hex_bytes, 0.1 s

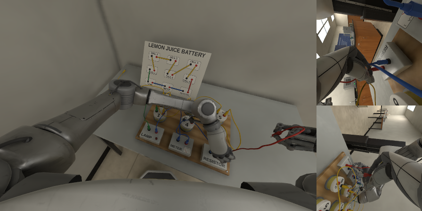R 414 388 158, -72 56 41, -49 0 -87, 0, tips 18 39 122, 20 61 123, 7 48 68, -11 47 60. L 293 521 121, 73 67 -14, 20 0 98, 0, tips 18 -42 122, 19 -58 124, 7 -47 77, -11 -43 69. Base. Camera 617, 0 81 59, 100 0 0

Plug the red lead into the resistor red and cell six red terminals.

800800800800800800FFF8008008008008008008008008008008008008217FF80F800800800FE88008008008008008008008008008008007F0800800800
